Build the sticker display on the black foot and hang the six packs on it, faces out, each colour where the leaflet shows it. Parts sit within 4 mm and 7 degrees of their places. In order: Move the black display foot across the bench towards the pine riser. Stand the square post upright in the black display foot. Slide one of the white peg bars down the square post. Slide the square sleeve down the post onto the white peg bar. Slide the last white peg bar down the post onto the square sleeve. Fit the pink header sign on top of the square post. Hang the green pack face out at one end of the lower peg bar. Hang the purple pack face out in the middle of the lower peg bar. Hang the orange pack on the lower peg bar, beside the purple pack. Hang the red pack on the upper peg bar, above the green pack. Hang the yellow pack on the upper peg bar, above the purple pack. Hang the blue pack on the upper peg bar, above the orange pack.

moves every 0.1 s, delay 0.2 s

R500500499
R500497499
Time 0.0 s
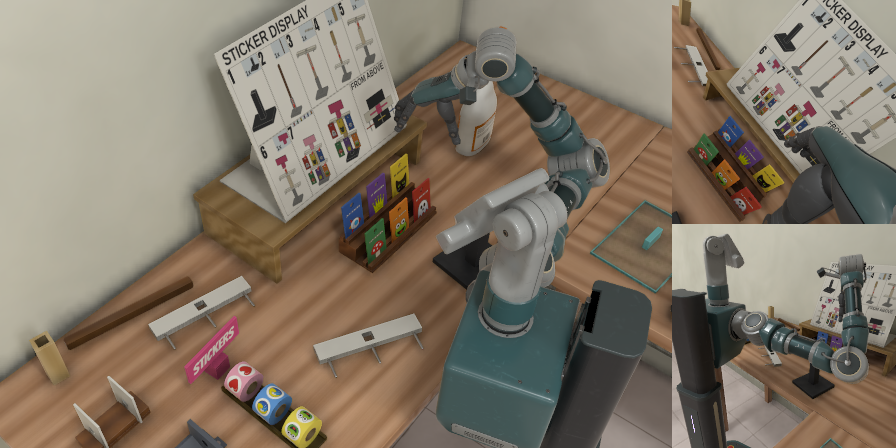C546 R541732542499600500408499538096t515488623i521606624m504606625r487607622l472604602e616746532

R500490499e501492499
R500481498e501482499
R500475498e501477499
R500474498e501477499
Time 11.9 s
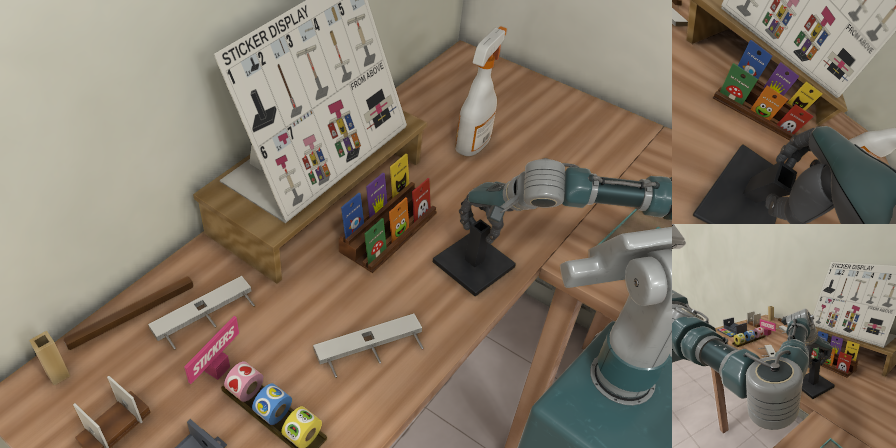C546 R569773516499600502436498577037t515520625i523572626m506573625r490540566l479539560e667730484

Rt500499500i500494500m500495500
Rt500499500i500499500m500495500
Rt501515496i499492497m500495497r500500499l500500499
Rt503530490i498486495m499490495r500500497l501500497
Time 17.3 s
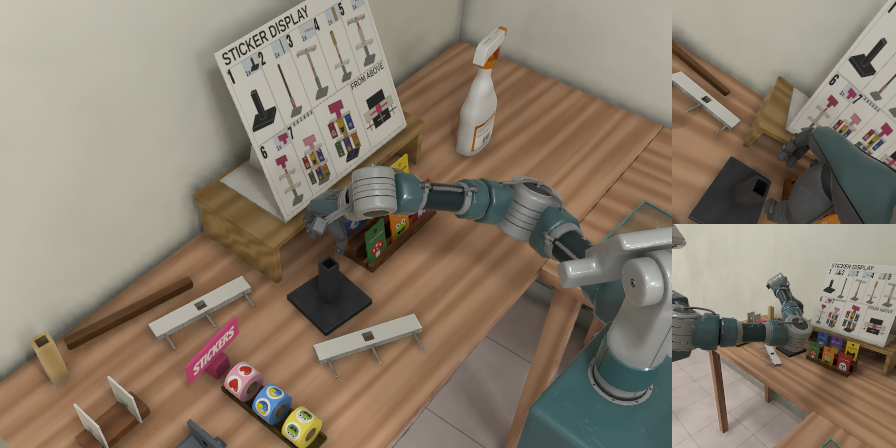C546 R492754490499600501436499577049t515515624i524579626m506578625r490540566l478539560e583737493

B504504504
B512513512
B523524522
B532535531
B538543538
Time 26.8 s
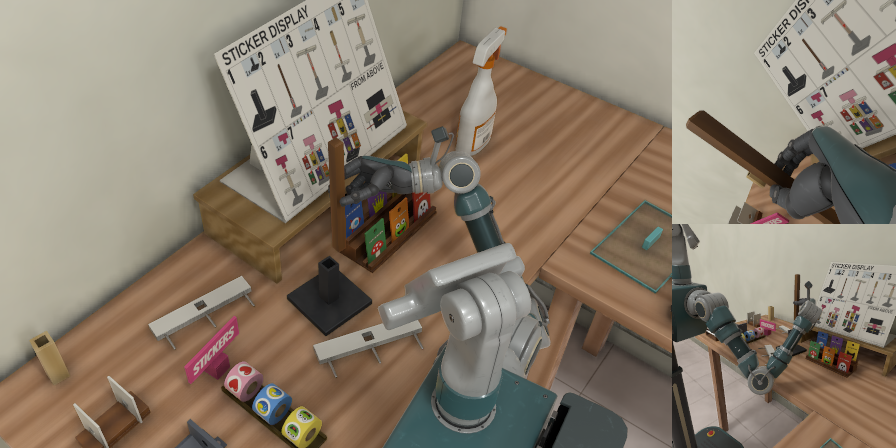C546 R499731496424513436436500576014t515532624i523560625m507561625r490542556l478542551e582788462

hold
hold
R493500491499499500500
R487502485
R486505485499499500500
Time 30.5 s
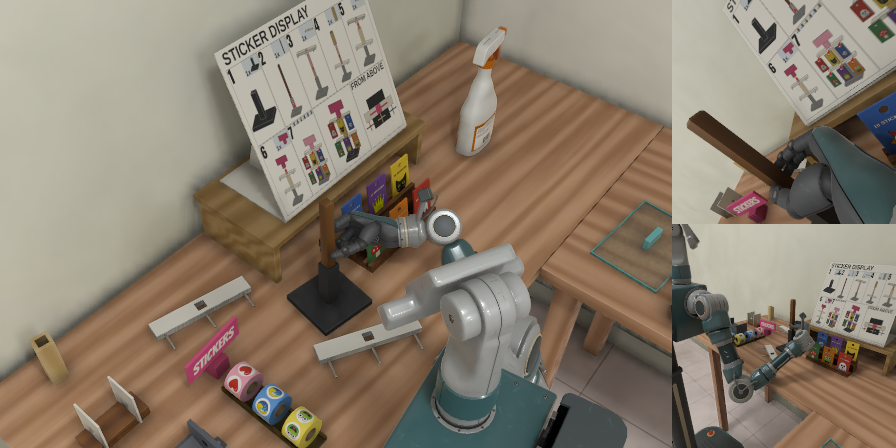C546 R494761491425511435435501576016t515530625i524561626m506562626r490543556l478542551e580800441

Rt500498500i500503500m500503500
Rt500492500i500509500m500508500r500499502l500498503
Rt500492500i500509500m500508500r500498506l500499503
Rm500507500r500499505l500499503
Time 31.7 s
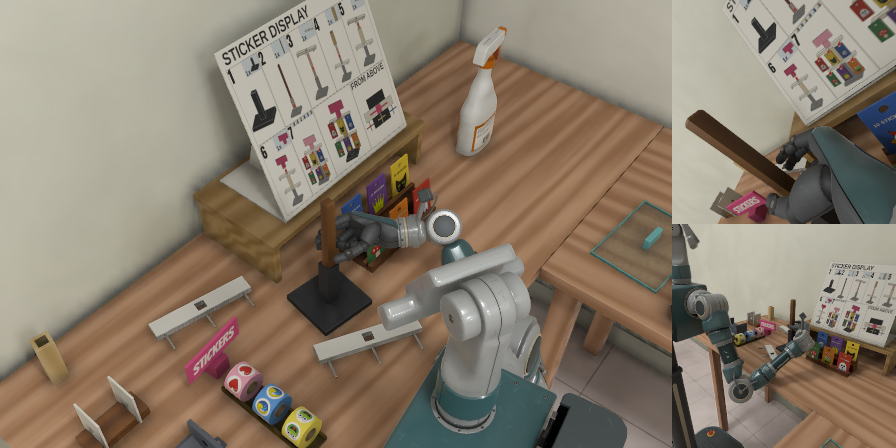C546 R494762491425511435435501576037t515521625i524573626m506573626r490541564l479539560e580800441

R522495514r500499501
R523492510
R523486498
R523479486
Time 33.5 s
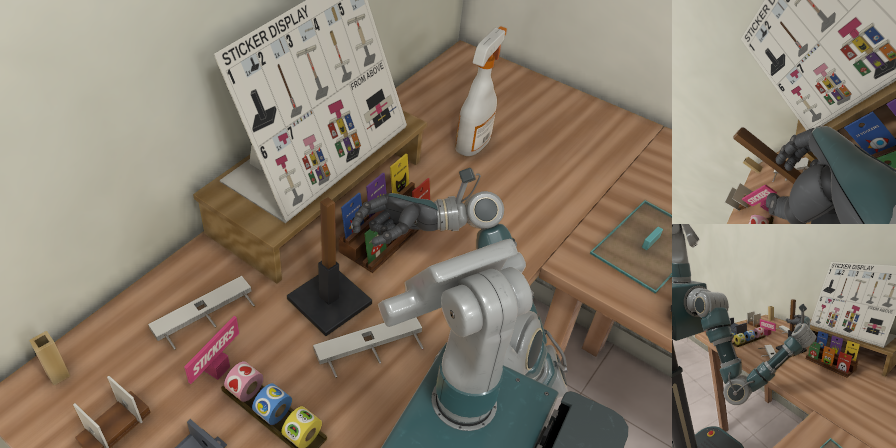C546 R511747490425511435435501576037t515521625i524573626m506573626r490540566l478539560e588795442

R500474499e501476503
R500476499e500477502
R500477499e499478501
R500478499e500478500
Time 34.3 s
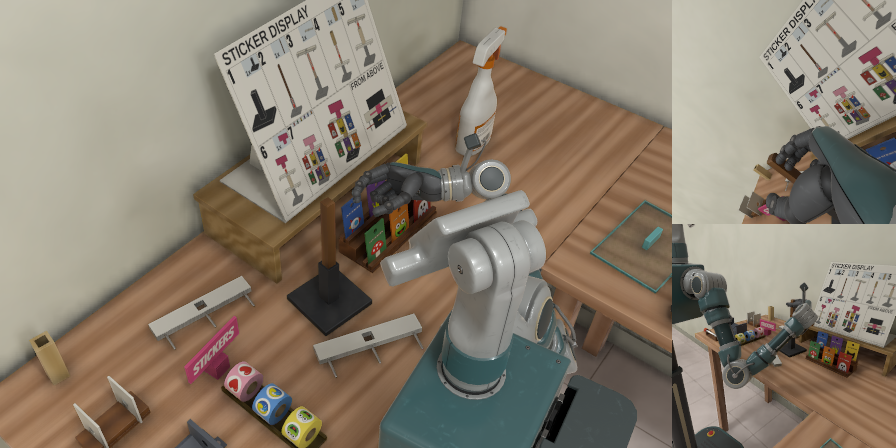C546 R511728490425511435435501576037t515521625i524573626m506573626r490540566l478539560e589777443

R500478499e500478501
R500481499e500479499
R500486498e499482496
R499493498e499489497
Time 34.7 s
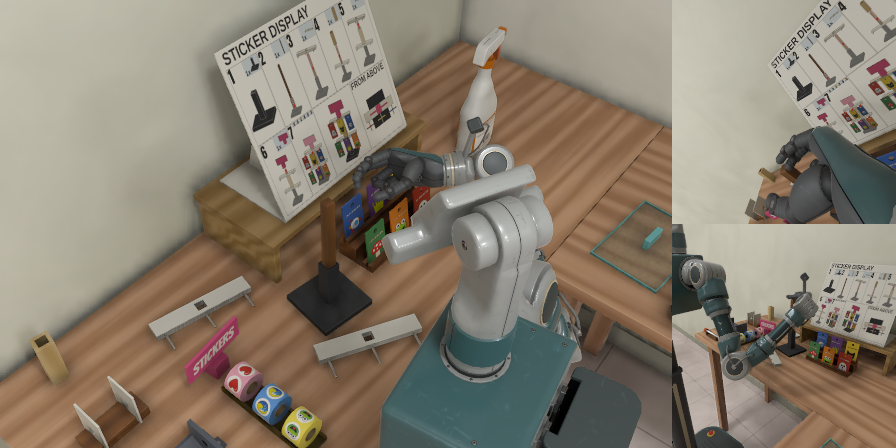C546 R511719490425511435435501576037t515521625i524573626m506573626r490540566l478539560e589768443

hold
hold
hold
hold
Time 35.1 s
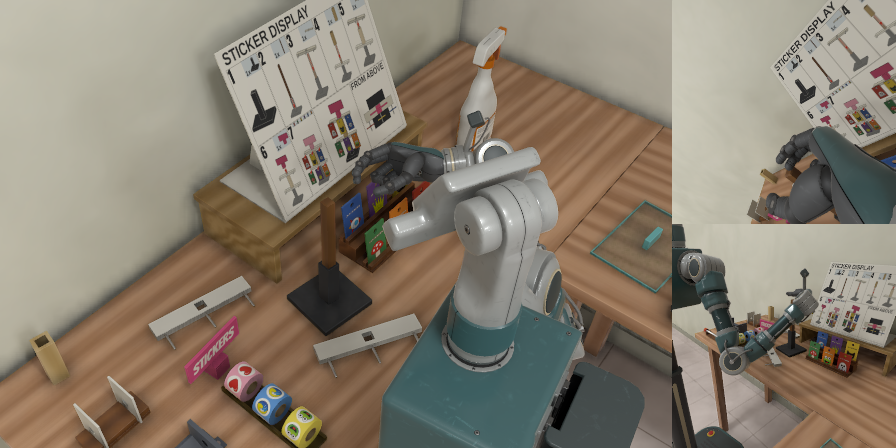C546 R511717490425511435435501576037t515521625i524573626m506573626r490540566l478539560e588763441

hold
B500505500
B500516500
B500531501
R498498495 B499544501
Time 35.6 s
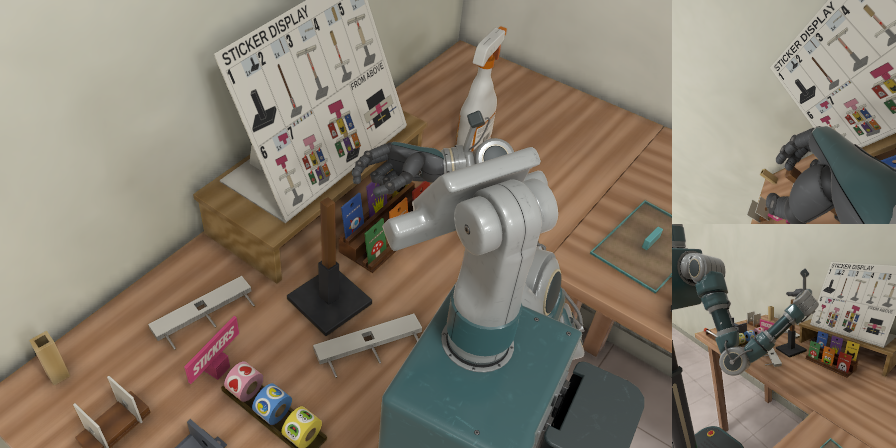C546 R510717489425511435435501576037t515521625i524573626m506573626r490540566l478539560e587763440

B499555502
B499562501
B500566501
B500567501
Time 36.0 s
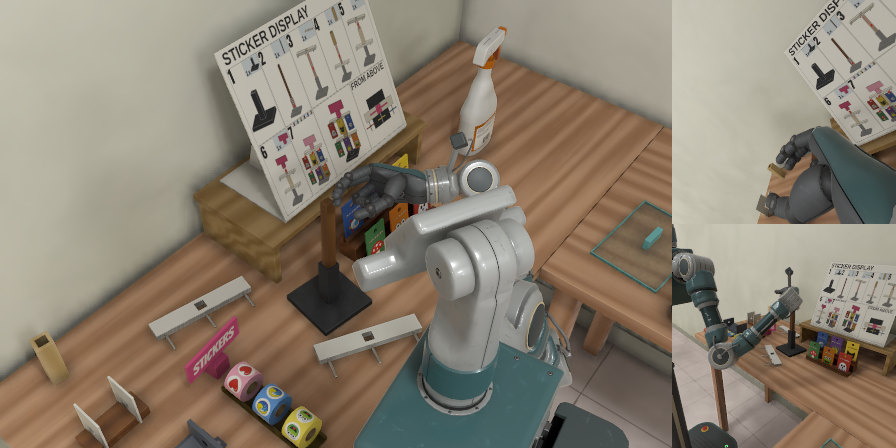C546 R501716473425511435434501575037t515521625i524573626m506573626r490540566l478539560e580763428

B500566502
B499562502
B499555501
B500546501
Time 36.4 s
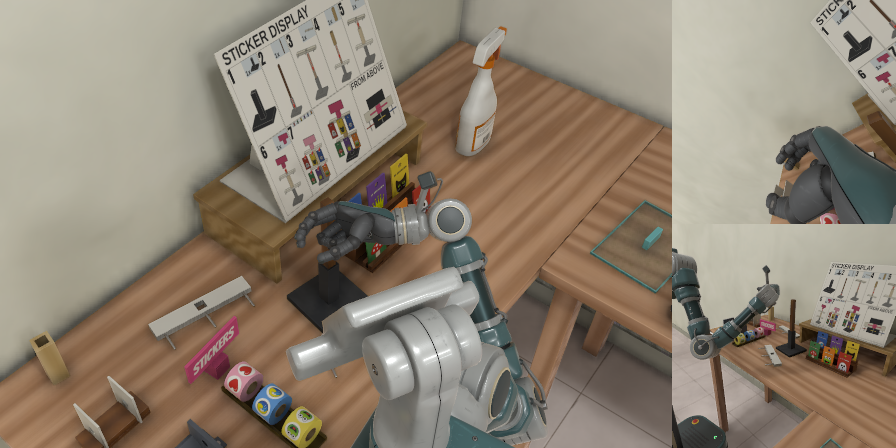C546 R486717449425511434434501575037t515521625i524573626m506573626r490540566l478539560e566763404

B500534501
B500521501
B500508500
hold
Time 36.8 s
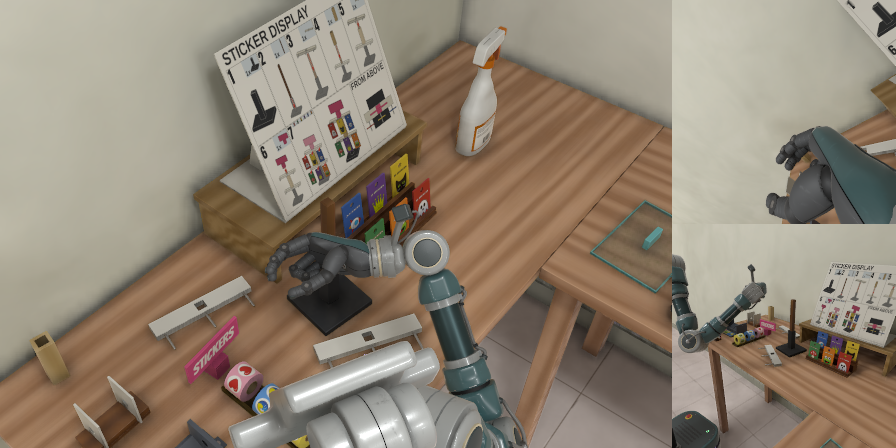C546 R477716433425511434434501575037t515521625i524573626m506573626r490540566l478539560e556763387

hold
hold
hold
hold
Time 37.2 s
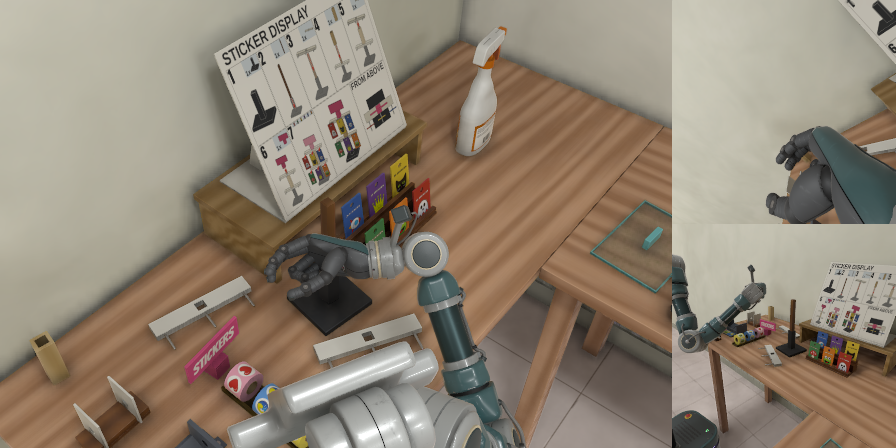C546 R477717434425511434434501575037t515521625i524573626m506573626r490540566l478539560e555763386

hold
hold
hold
R495508506503500496500t500497500i500502500m500503500
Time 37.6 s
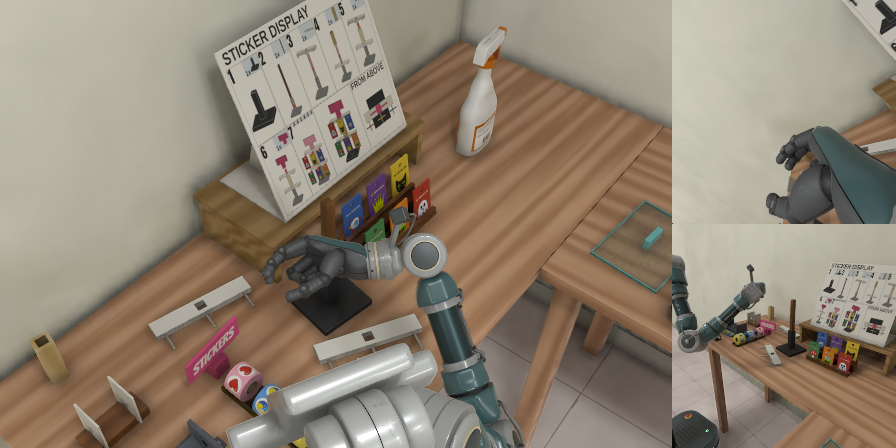C546 R477717433425511434434501575037t515521625i524573626m506573626r490540566l478539560e555763386

R490516514507501492500t500492500i500508500m500508500
R485523521510501488500t500488500i500512500m500512500
R482527525511501486500
R481530526512502485500
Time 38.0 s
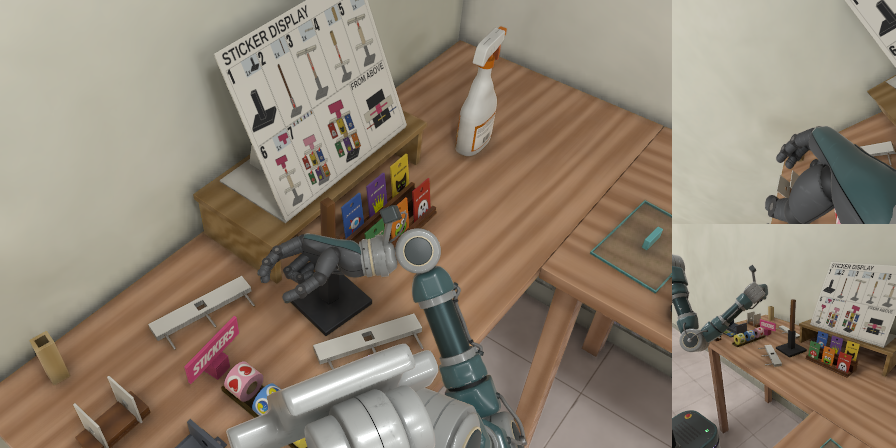C546 R473723438427523436435501576051t515514625i524580626m506580626r490540566l478539560e555761390

R481530526513502485500
R481530525513502484500
R481530526513502484500
R481530527513502485500
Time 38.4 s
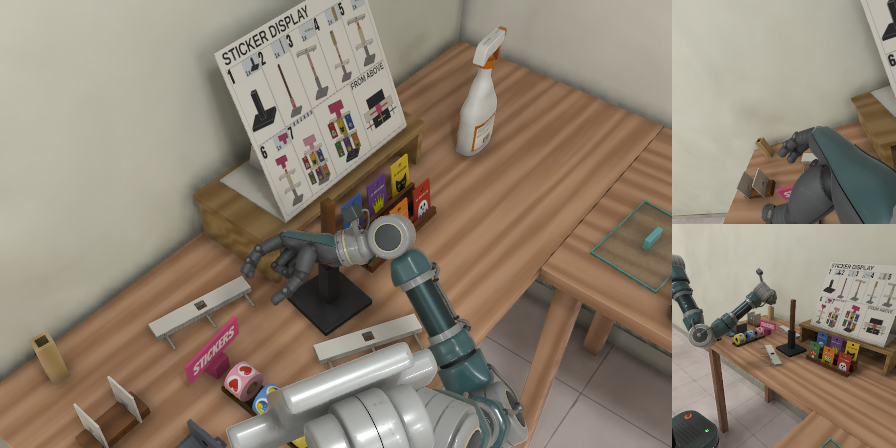C546 R466734448432545443436501577062t515509625i524585626m506585626r490540566l479539560e555757397

R480530526513502485500
R480530526513502485500
R480530525513502485500
R481530525513502485500
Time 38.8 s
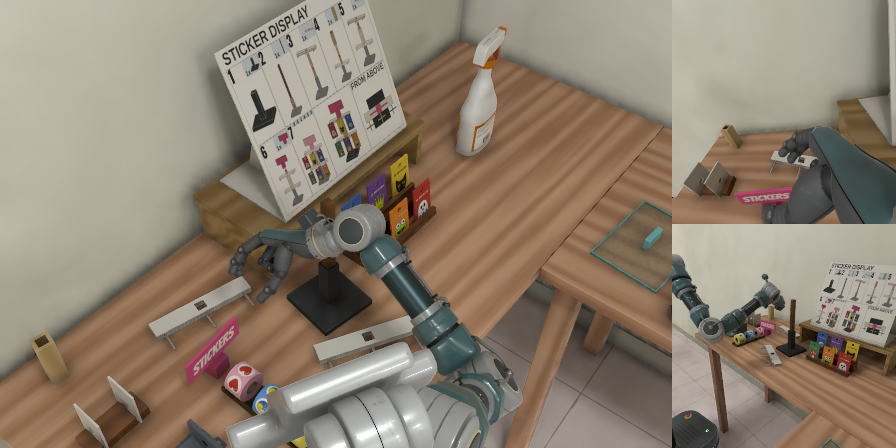C546 R458748460443568454438501578062t515509625i524585626m506585626r490540566l478539560e553751406

R480531525513502485500
R480531526513502485500
R479531526513502485500
R479531525513502485500
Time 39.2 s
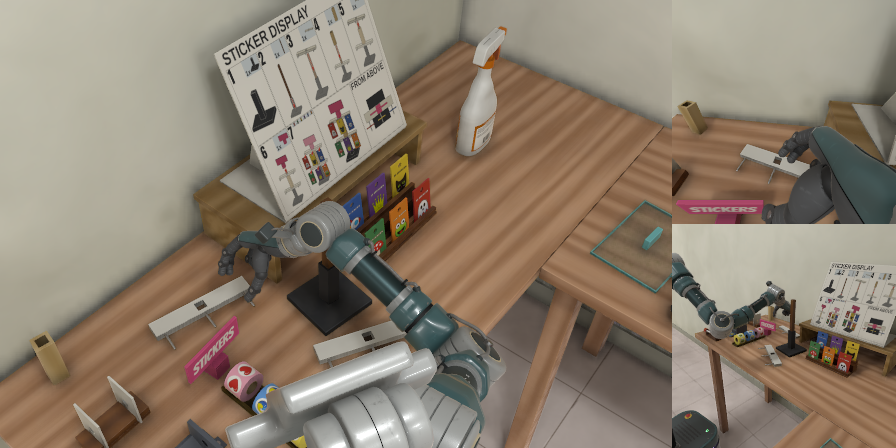C546 R451762472459586469440499580062t515509625i524585626m506585626r490540566l478539560e547746414

R479531524513502485500
R479531524513501485500
R480530523512501485500
R483525519510501488500
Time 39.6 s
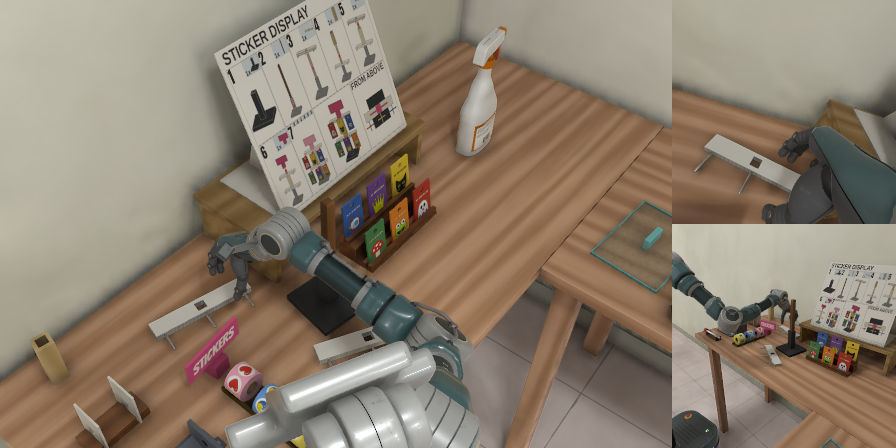C546 R443775484478597487441498581062t515509625i524585626m506585626r490540566l478539560e535744420

R487518514508501491500
R493510506505501496500
R497503500
hold
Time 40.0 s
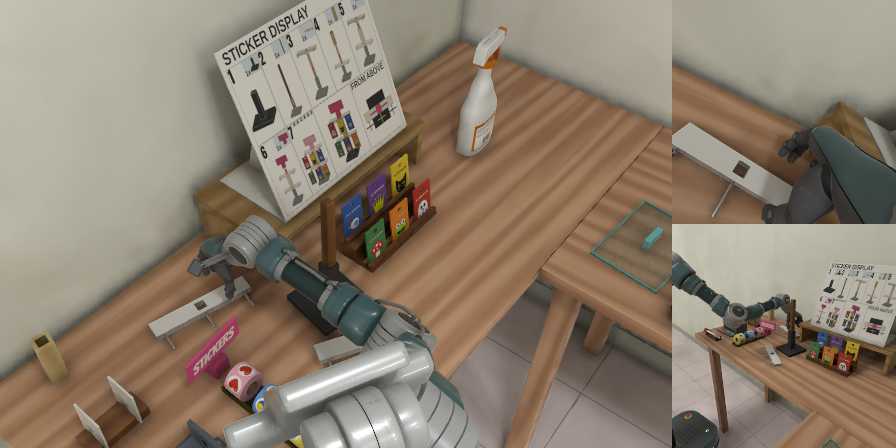C546 R437785492494600500442497581062t515509625i524585626m506585626r490540566l479539560e520744421

hold
R500511498t500503500i500499500m500497500
R500522498500500499500t500505500i500497500m500495500
R501526498t500506500m500495500
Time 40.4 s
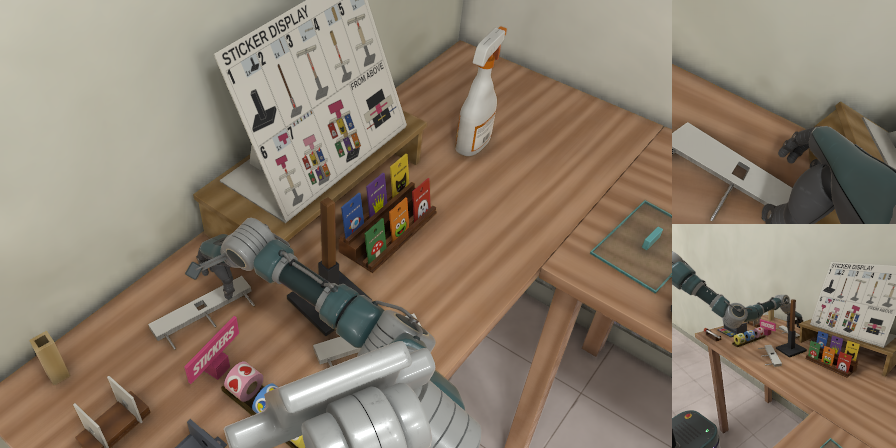C546 R437785492493600500442496581062t515509625i524585626m506585626r490540566l479539560e521744421

R501520498i500496500m500495500
R501511498i500496500m500497500
R500503498t500502500i500499500
Rt500508499i499497499m500496499r500501498l500500498
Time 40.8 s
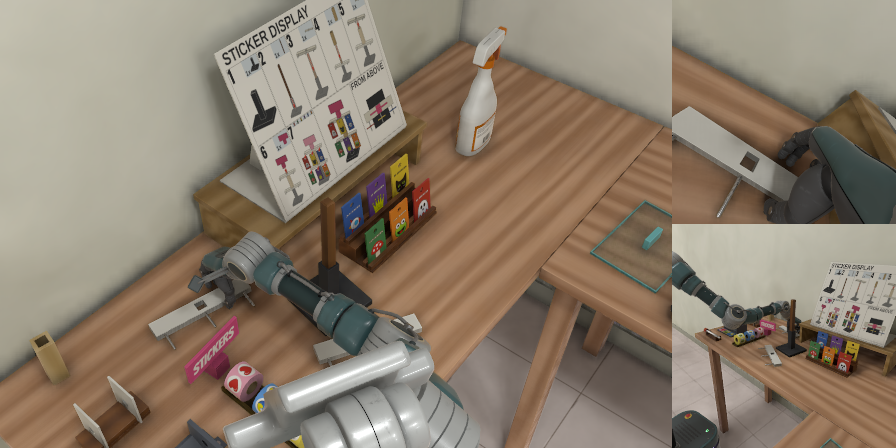C546 R437795492494600500442497581051t515514625i524581626m506579626r490540566l479539560e519746419

Rt500501500i500498500m500500499r500501500l501500500
Rt500501500i500497500m500497500
Rt500503500i500495500m500496500r500500501l500500501
Ri500494500
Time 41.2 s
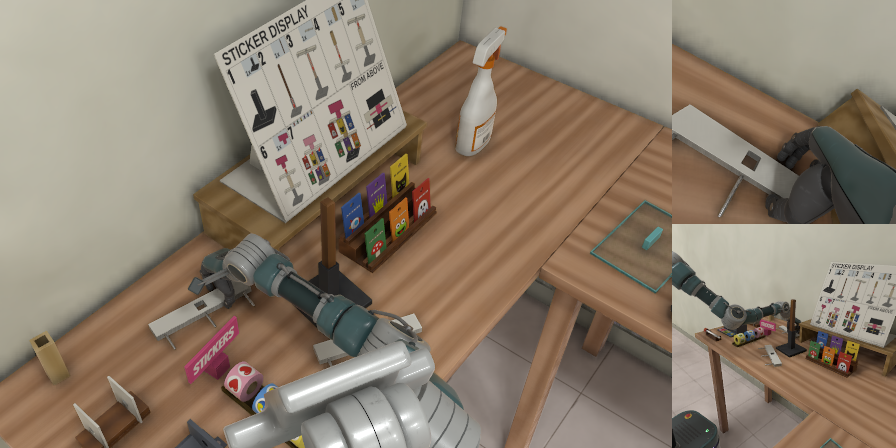C546 R437795492494600500442496581044t515518624i524578625m506577625r490541565l479539559e519746419

Ri500494500m500495500
Rt500504500i500495500m500496500
Rt500499500i500494500m500496500
Rt499500500i500499500m501500500
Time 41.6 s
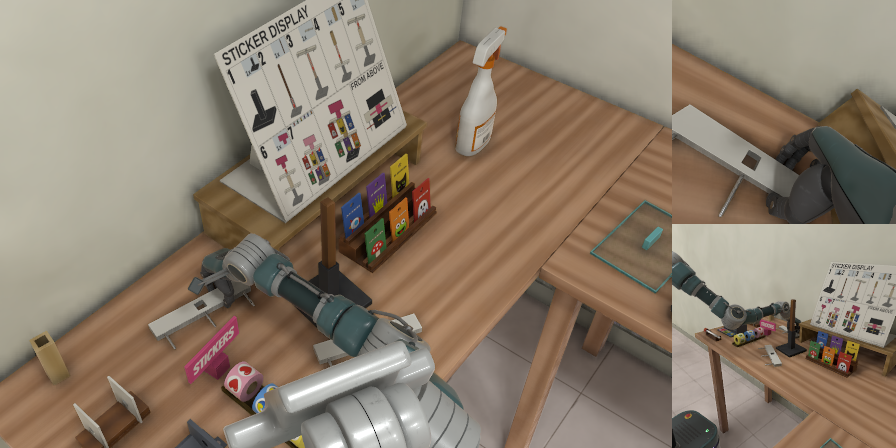C546 R437795492494600500442497581036t515521624i524572626m506572625r490541566l478539559e519746419

Rt501512497i499494498m500495498r500500499l501500499
Rt502526493i499490497m500491496r500500497l501500497
Rt503532490i498486496m499486495
R501496498r500500497
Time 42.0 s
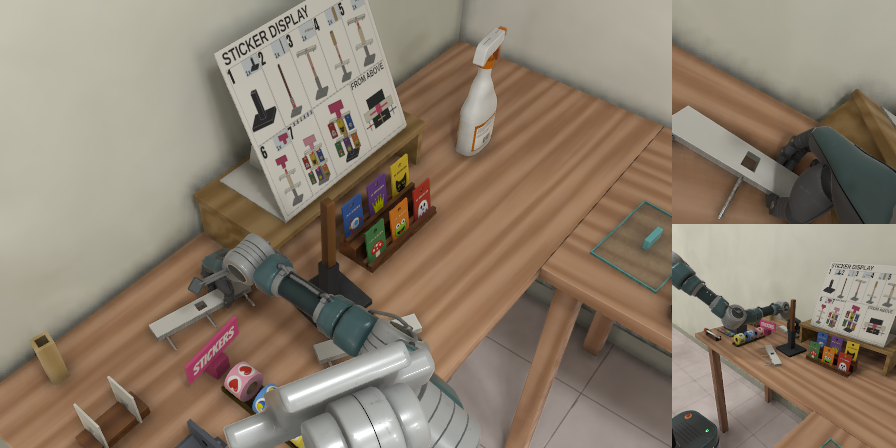C546 R437795492494600500442497581033t515522624i524570625m506570625r490541565l479539558e519746419

R502484497i498484496m499485495r500500497l501500498
R504469496501499500500l501500498
R509454493501498500500r500500497l500500498
R514446489501497499500t503530490m500486495r500500497l500500498
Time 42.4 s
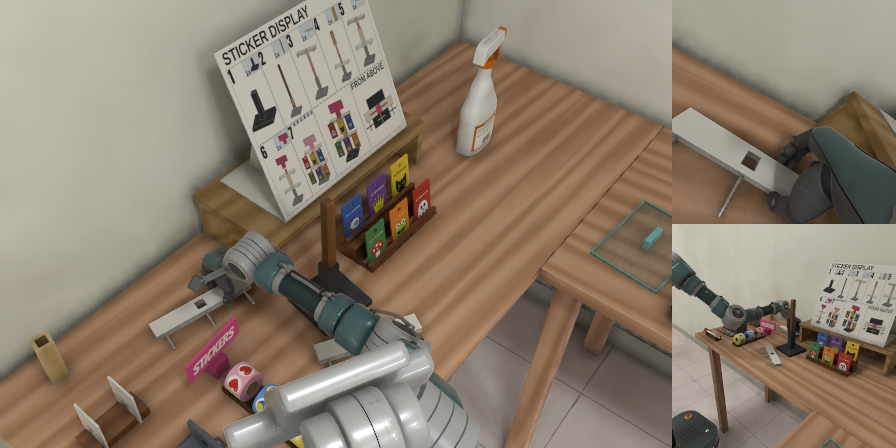C546 R438792492494600500442496581032t515523624i523570625m506570625r490540562l479539556e520746419

R519443488502497498500
R520443488501497498500r500501497l500501498
R521443489501497498500
R522443491
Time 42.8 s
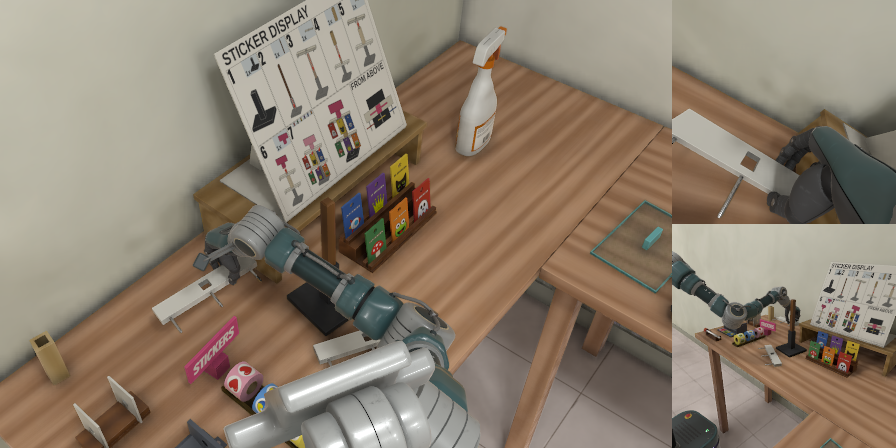C546 R445768488496600503439495579032t515523624i523569625m507569625r490540558l479540553e531740424

R524444492500498499500r499501499l500501499
R526444494500498499500
R528445495500498499500
R530447496499498500500r500501499l500501499
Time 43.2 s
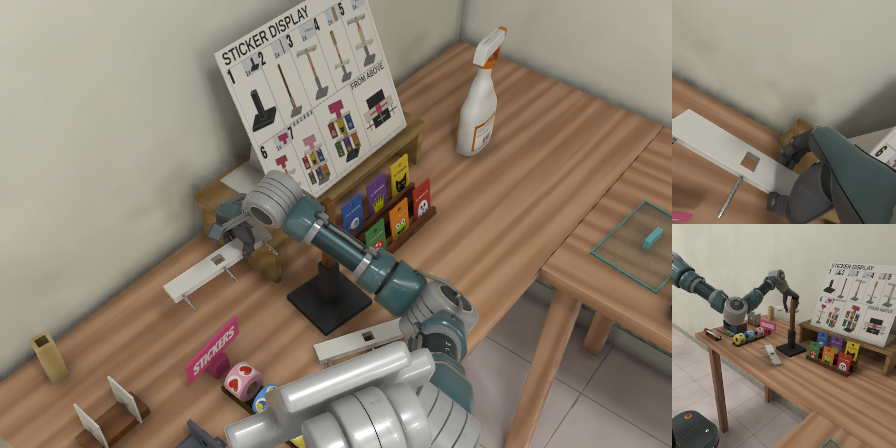C546 R453749485497600503436496577032t515523624i523569625m507569624r490541557l478541552e537733427

R534450498
R538454500499499500500
R543460501
R548467502499499500500
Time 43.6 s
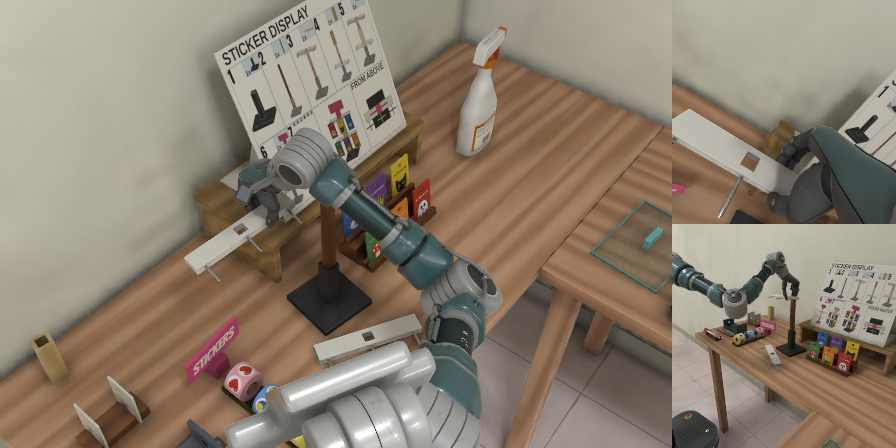C546 R466728485497600503435496576032t515523624i523569625m507569624r490542556l478542551e545724430

R553479503498500500500
R557490503498500500500
R559501502498500501500
R557507501498500501500
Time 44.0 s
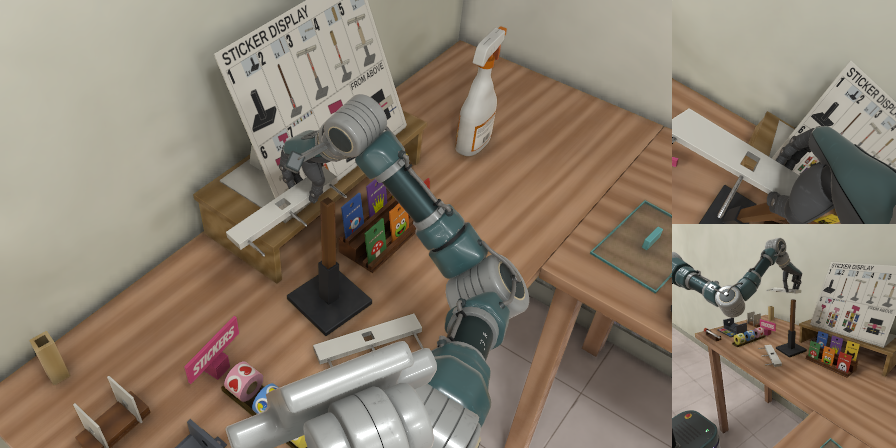C546 R486716487497600501434497575032t515523624i523569625m507569624r490542556l478542551e554719429

R548510500498501500500
R535508500498501500500
R519504499
hold
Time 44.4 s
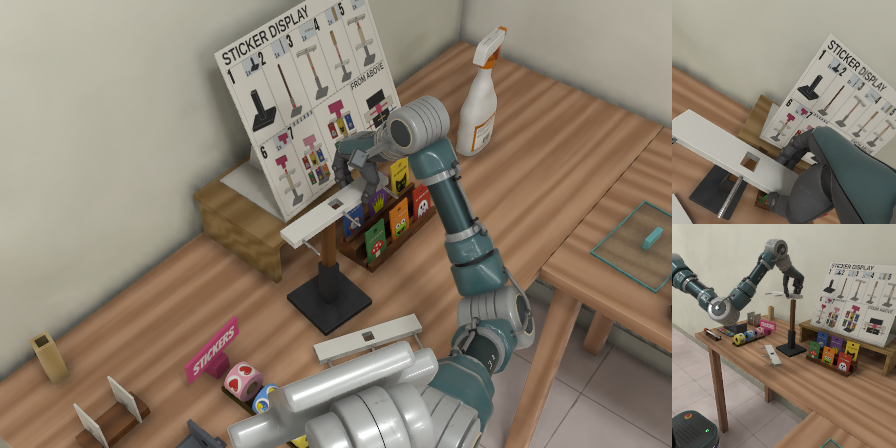C546 R507719488495600499434498576032t515523624i523569625m507569624r490542556l478542551e557728423

hold
hold
hold
R493501508499500501500
